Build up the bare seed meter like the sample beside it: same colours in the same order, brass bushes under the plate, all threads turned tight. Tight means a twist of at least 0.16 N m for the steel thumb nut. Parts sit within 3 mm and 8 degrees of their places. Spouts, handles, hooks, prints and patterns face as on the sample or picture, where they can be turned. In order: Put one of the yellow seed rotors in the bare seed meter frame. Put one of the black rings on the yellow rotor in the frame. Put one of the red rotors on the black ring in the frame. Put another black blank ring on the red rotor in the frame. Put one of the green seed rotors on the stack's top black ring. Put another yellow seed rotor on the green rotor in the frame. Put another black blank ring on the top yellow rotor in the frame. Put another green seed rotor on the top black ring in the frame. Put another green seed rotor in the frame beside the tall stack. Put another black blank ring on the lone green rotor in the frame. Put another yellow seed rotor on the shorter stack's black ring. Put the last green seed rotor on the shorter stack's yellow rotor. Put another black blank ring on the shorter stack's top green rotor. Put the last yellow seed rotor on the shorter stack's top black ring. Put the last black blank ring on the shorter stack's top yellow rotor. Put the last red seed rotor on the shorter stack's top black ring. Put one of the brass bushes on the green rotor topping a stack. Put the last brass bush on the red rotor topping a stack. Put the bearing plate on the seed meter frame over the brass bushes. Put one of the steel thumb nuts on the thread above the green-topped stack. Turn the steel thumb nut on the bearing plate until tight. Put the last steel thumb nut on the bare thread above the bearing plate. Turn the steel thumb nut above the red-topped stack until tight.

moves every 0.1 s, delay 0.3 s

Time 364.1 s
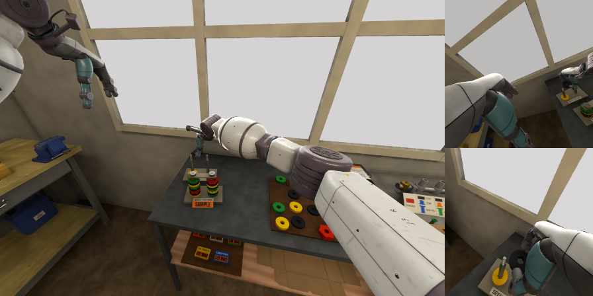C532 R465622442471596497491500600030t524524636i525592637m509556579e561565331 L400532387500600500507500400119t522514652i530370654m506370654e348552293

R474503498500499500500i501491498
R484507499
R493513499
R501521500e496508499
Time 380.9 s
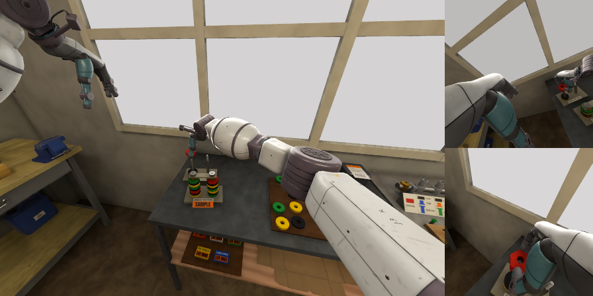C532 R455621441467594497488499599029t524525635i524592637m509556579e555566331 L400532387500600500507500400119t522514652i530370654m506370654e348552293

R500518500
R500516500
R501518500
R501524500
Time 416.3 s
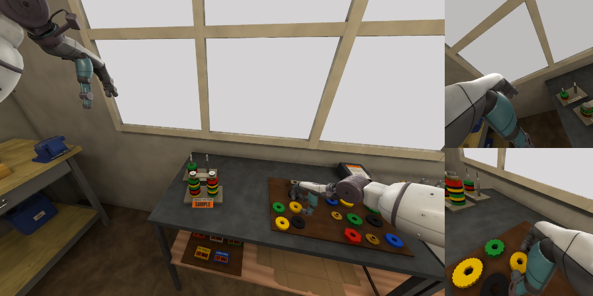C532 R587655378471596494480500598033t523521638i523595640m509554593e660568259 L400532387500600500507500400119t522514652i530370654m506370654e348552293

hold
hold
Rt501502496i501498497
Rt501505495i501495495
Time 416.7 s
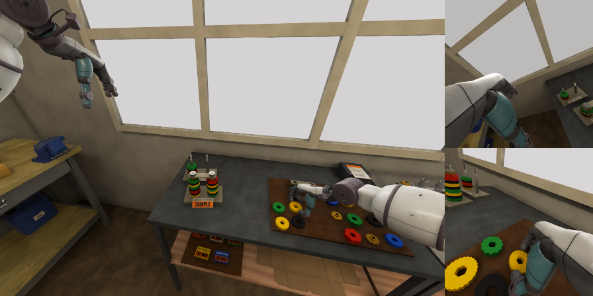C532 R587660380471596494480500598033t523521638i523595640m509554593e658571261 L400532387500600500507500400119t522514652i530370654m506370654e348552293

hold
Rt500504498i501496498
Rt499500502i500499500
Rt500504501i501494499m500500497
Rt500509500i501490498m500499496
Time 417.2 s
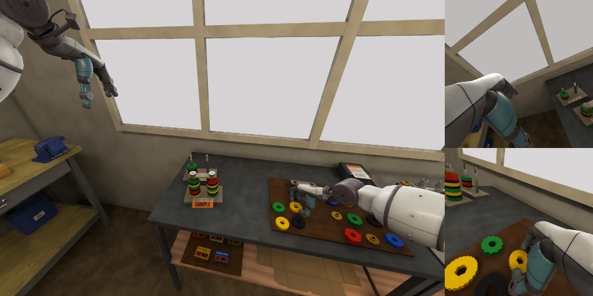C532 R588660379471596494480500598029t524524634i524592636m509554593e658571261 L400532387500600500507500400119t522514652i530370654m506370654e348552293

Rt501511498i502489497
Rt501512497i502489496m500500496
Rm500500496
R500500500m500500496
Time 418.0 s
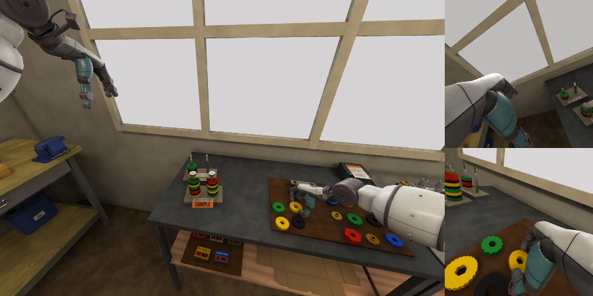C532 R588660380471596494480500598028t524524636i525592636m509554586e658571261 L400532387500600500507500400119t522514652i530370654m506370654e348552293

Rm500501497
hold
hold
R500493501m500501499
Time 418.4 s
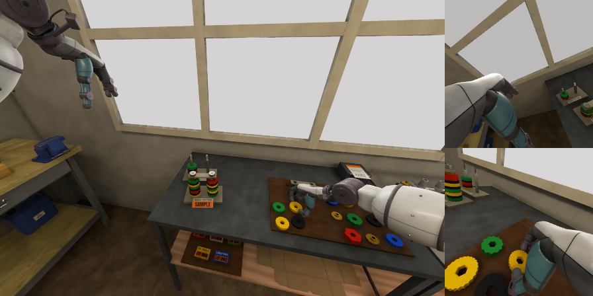C532 R587660379471596494480500598028t524524636i525592636m509554582e658570261 L400532387500600500507500400119t522514652i530370654m506370654e348552293

R498485502e501491501
R489475506
R477470511
R464471517499501500500
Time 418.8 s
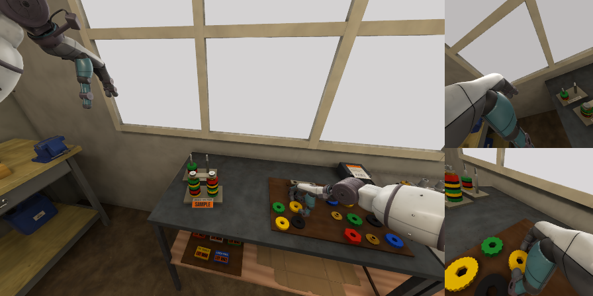C532 R587658380471596495480500598029t524524636i525592636m509555579e658570260 L400532387500600500507500400119t522514652i530370654m506370654e348552293

R455470523
R450472525e481496536
R450474525500501499500e479495537
R450475525e476496537
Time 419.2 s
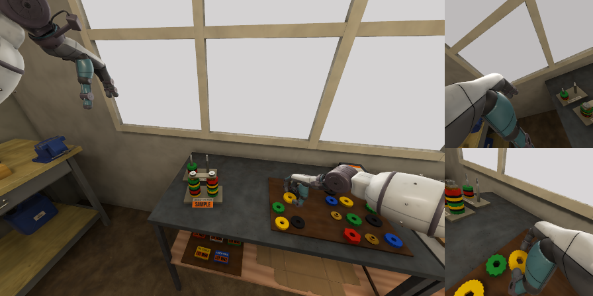C532 R577647385471595494481500598029t524524636i525592636m509555579e657567266 L400532387500600500507500400119t522514652i530370654m506370654e348552294

R449475525500502500500e474497537
R450475525e472496537
R450477525e471496537
R450476526501501500500e468495536
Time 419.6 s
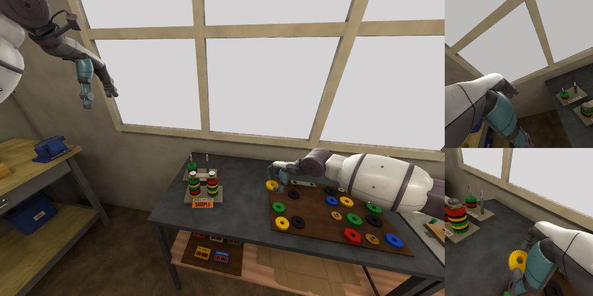C532 R557636395471596494482501598029t524524636i525592636m509555579e648566280 L400532387500600500507500400119t522514652i530370654m506370654e348552293

R449475526501502500500e466494536
R449475525e464493535
R449479525e461493534
R448482526501501500500i501490497e458494533
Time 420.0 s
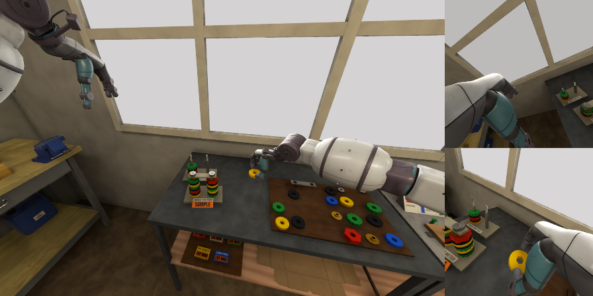C532 R537627405471596495484501599029t524524636i525592636m509555579e636564295 L400532387500600500507500400119t522514652i530370654m506370654e348552293

R447484527501502500500e455494532
R446492526e451497531
R446495527e449498529
R446497528501502500500e446499526
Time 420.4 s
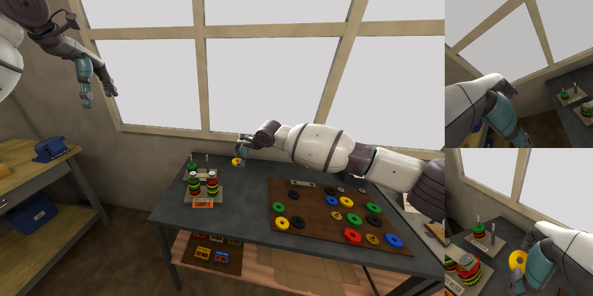C532 R516618416471596495486500599029t524524636i525592636m509555579e620561309 L400532387500600500507500400119t522514652i530370654m506370654e348552293

R445502527e443501524
R445504527e440502522
R446506527501501500500e439502519
R450510525501502500500e439504515
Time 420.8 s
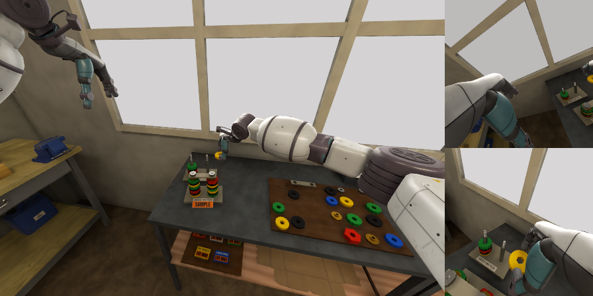C532 R494616427471595495488501599029t524524636i525592636m509555579e600560321 L400532387500600500507500400119t522514652i530370654m506370654e348552293

R455511523
R467508517
R480507510501501500500
R492504505
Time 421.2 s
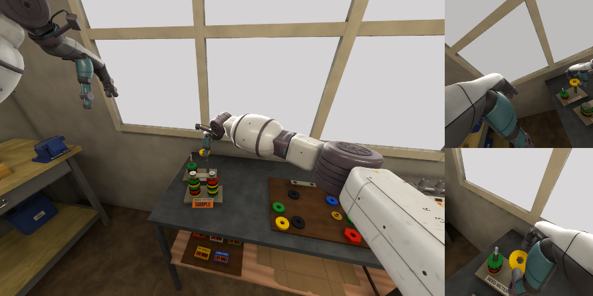C532 R473619438471595496489501599029t524524636i525592636m509555579e575561329 L400532387500600500507500400119t522514652i530370654m506370654e348552293

hold
R500501501
hold
hold
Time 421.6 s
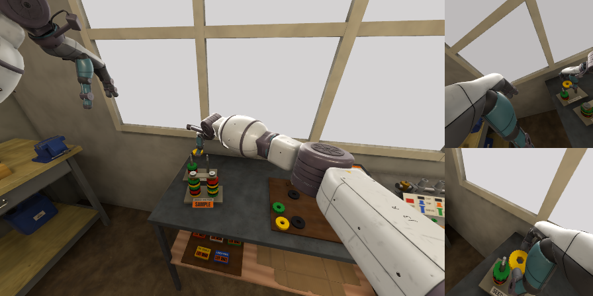C532 R465621442471596496490501599029t524524636i525592636m509555579e561563331 L400532387500600500507500400119t522514652i530370654m506370654e348552293

R500500500
hold
hold
hold
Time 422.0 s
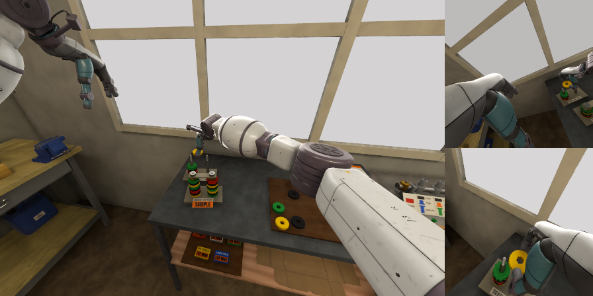C532 R465621442471596497490500599029t524524636i525592636m509555579e561563331 L400532387500600500507500400119t522514652i530370654m506370654e348552293

hold
R490500499
R481501498t501511496i501491498
R474502497i501492498
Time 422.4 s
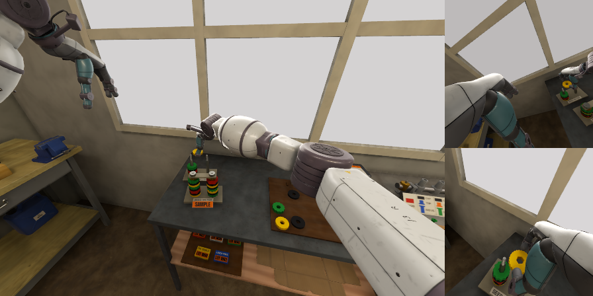C532 R465621442471596497490500599029t524524636i525592636m509555579e561563331 L400532387500600500507500400119t522514652i530370654m506370654e348552293

R477503498
R484508498t500510497e486500500
R493513499t500509497e493503500
R500520500
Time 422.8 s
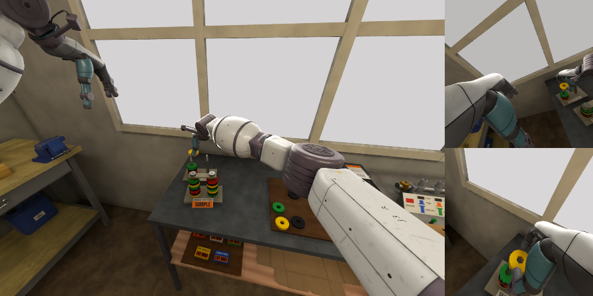C532 R459621441471596497490500599029t525524635i524592637m509555579e556563331 L400532387500600500507500400119t522514652i530370654m506370654e348552293

R501524500
R500522500
R499517500
R499518500
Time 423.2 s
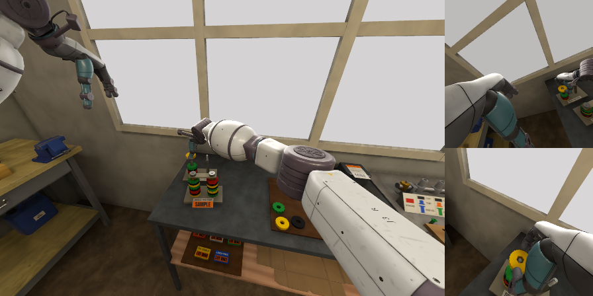C532 R455628441471596497490501599029t525525635i524593637m509555579e552565331 L400532387500600500507500400119t522514652i530370654m506370654e348552293

R500519500
R501520500
R500518501
R500513501
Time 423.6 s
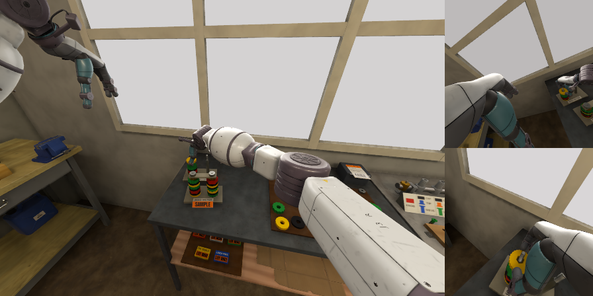C532 R455634441471596497490500599029t525524635i524593637m509555579e550569330 L400532387500600500507500400119t522514652i530370654m506370654e348552293

hold
R501500500
hold
hold
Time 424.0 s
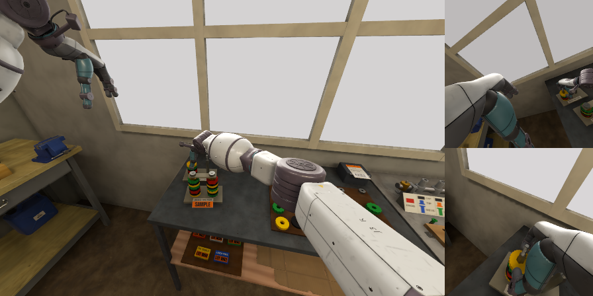C532 R455641441470595497490500599029t525524635i524592636m509555579e548573329 L400532387500600500507500400119t522514652i530370654m506370654e348552293

hold
Rt500507498i501494498
Rt500502500i500498500
Rt500500501i500500501
Rt500499502i500501502
Rt499499502i499502503
Rt499498503i499502503
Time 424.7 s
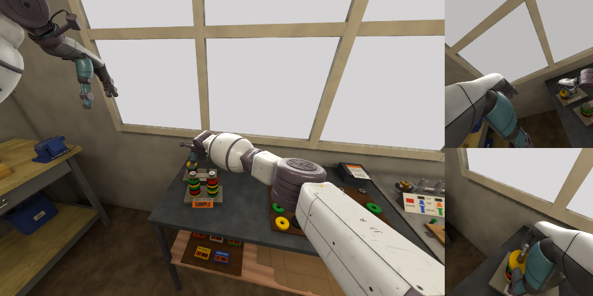C532 R455641441471596497490500599029t525524635i524592637m509555579e549573329 L400532387500600500507500400119t522514652i530370654m506370654e348552293

Rt501496506i499503506
Rt499495508i498503507
Rt498497506i499503506
Rt497499502m500499505
Rt497500500i500501500m500500507
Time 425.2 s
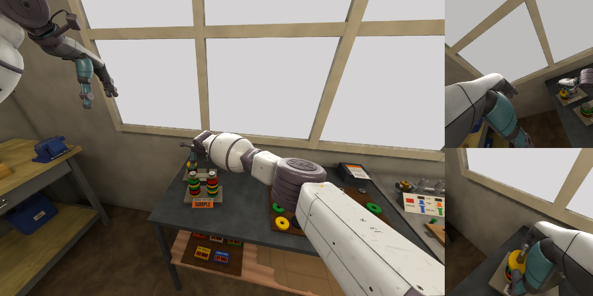C532 R455641441471596497490500600034t524521639i523595641m509555579e549573329 L400532387500600500507500400119t522514652i530370654m506370654e348552293

Rt500499500m500500507
Rm500500508
Rm500500507
Rt500499500m500499506
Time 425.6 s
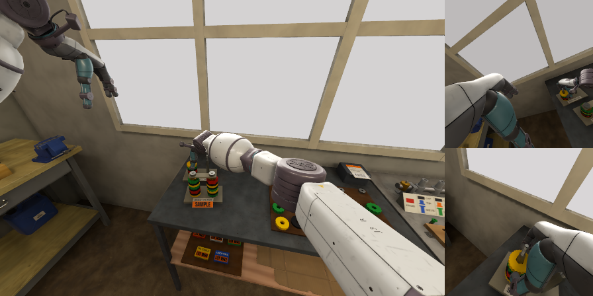C532 R455641441471596497490500600037t522518644i522598647m509555583e549573329 L400532387500600500507500400119t522514652i530370654m506370654e348552293

Rm500500503
R500498500
R500491500e502491502
R500480500
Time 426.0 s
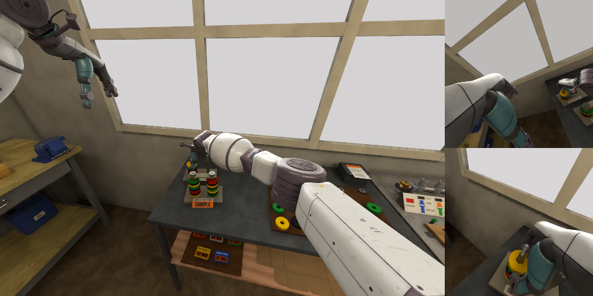C532 R455641441471596497490500599039t522517645i522599646m509555591e549573329 L400532387500600500507500400119t522514652i530370654m506370654e348552293

R500465500
R502457498
R513454496
R527460491t500502497i500499497e540478502
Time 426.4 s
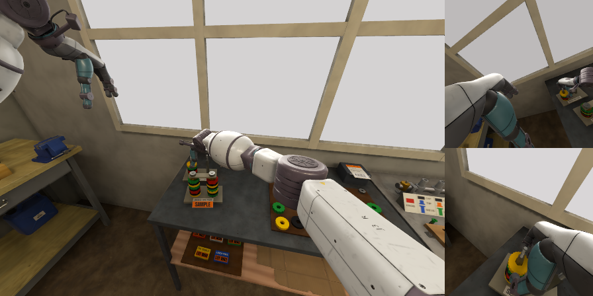C532 R455638441471596497490500600039t522517645i522599646m509554593e550570330 L400532387500600500507500400119t522514652i530370654m506370654e348552293

R543474487500501500500t500505497i500498500e554484498
R552486483499502500500t501512498i502488498m500500497e561491493
R557495482499503500500t501502496i501498496m500499500e562498489
R557499481t501505499i501494498m500500499e560500486
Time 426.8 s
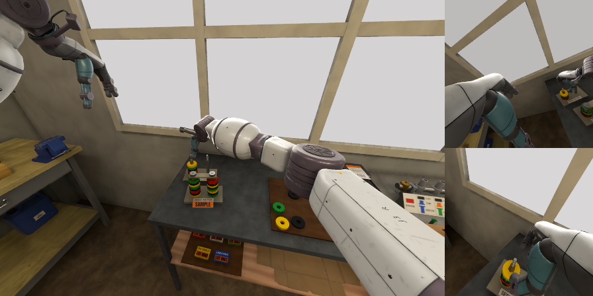C532 R460621439471596497490500600039t522517644i522598646m509554593e560562331 L400532387500600500507500400119t522514652i530370654m506370654e349552293

R556499481499502500500t501512497i501489497m500500497e558499483
R556499481499502500500t500497500i500503500m500500501e555499481
R556502481499502500500t500502499i500498498m500500499e552500479
R557505481499502500500t500490499i499511499m500500503e550502477
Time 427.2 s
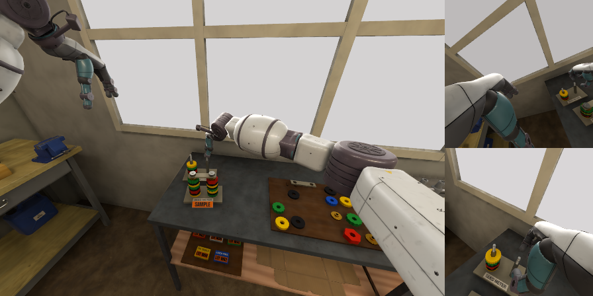C532 R481617432471596499494499600029t523524640i524592642m509554592e583560327 L400532387500600500507500400119t522514652i530370654m506370654e348552293

R556508481499503500500i499505499e548503475
R556512481t500494499e545504474
R554515482499502500500e542505473
R553517483499502500500e539506471
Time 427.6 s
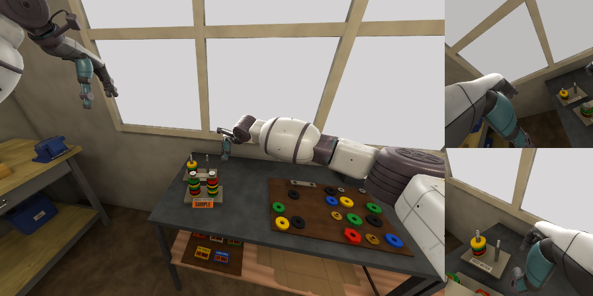C532 R503617425471596500497499600025t523527639i524590641m509554591e605560319 L400532387500600500507500400119t522514652i530370654m506370654e348552293

R552522483499503500500e536508471
R552523483e534507470
R552524483499502500500e533507470
R551524483499503500500e531506469
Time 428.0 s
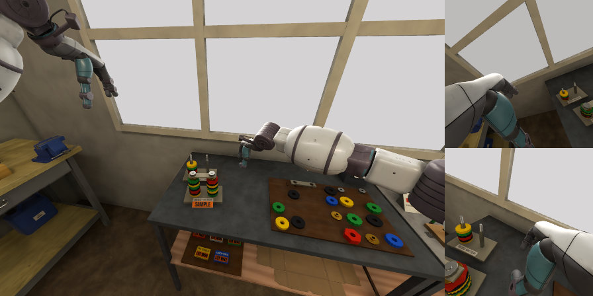C532 R525622417471596501501499600033t523521638i523595641m509554593e623562308 L400532387500600500507500400119t522514652i530370654m506370654e348552293

R551524483500503500500e529506469
R551522483500502500500e527504468
R552523483500502500500e525504468
R551524483499503500500e523504469
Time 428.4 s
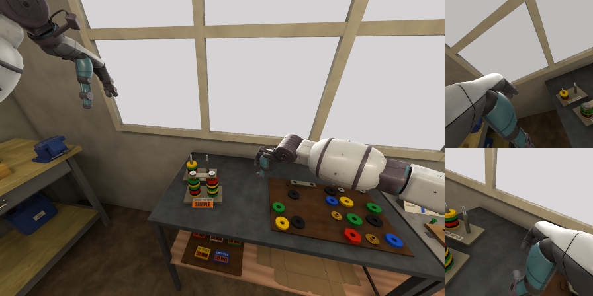C532 R546632410471596501504500600033t523521638i523595641m509554593e636565295 L400532387500600500507500400119t522514652i530370654m506370654e348552293

R551524483500503500500e522504470
R550524483500502500500e520503470
R548521484500502500500e518502472
R543518486500502500500e514500476
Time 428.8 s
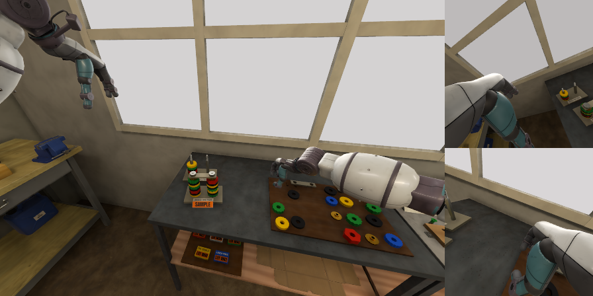C532 R567641404471596502508500600033t523521638i523595641m509554593e646567283 L400532387500600500507500400119t522514652i530370654m506370654e348552293

R531516489499502500500
R519509494
R508504498
hold
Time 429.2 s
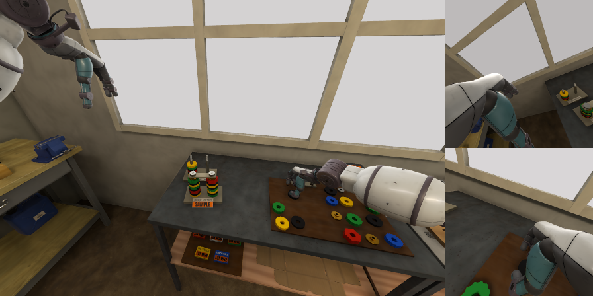C532 R586650397471596503511500599033t523521638i523595641m509554593e653568271 L400532387500600500507500400119t522514652i530370654m506370654e348552293

hold
hold
R501500500
hold
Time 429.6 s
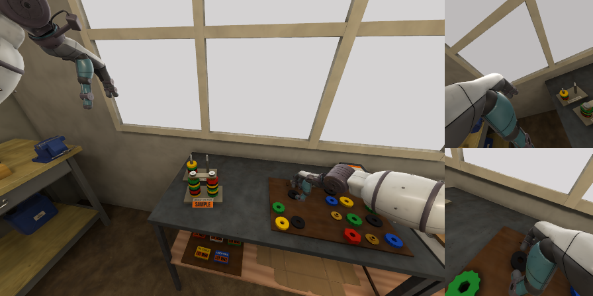C532 R591652395471596503512500599033t523521638i523595641m509554593e655568269 L400532387500600500507500400119t522514652i530370654m506370654e348552293

hold
hold
R501506505
R503511510500499500500
R503515511
